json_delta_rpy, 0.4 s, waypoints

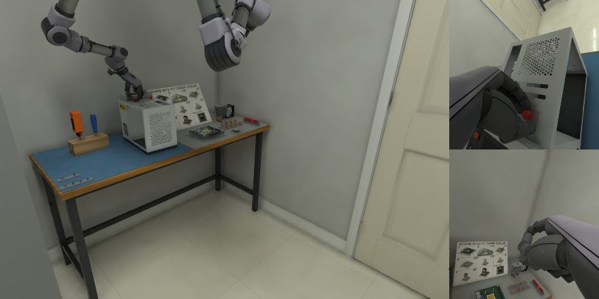R 418 -141 1331, 13 60 -79, 75 46 47, 0, tips 33 78 95, 26 110 121, 5 40 64, -11 38 58, -27 36 55. L 300 413 1022, 4 17 -98, -51 85 13, 20, tips 14 -29 125, 22 -65 126, 5 -64 125, -11 -40 66, -27 -38 59. Base. Camera -707 -829 1353, 78 50 -38, 54 -84 1

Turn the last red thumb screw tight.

{"right": {"position": {"x": 0.0, "y": -0.1, "z": 0.0}, "rotation": {"roll": -0.1, "pitch": 0.0, "yaw": 0.0}, "thumb": {"thumb_x": 0.3, "thumb_y": 0.1, "thumb_z": 0.0}, "index": {"index_x": -0.4, "index_y": 0.1, "index_z": 0.0}, "middle": {"middle_x": 0.0, "middle_y": 0.1, "middle_z": 0.2}, "ring": {"ring_x": 0.2, "ring_y": 0.0, "ring_z": -0.1}, "little": {"little_x": 0.2, "little_y": -0.7, "little_z": 0.6}}, "left": {"position": {"x": 0.5, "y": -2.1, "z": 0.7}, "rotation": {"roll": -2.5, "pitch": -4.7, "yaw": 24.3}, "thumb": {"thumb_x": -0.2, "thumb_y": 0.4, "thumb_z": -0.5}, "index": {"index_x": 0.0, "index_y": 0.1, "index_z": 0.0}, "middle": {"middle_x": 0.0, "middle_y": 0.2, "middle_z": -0.1}, "ring": {"ring_x": 0.0, "ring_y": 0.0, "ring_z": 0.1}, "little": {"little_x": -0.2, "little_y": 0.1, "little_z": -0.6}}, "base": {"forward": 0.1, "left": -0.2, "turn_left": 0.0}}
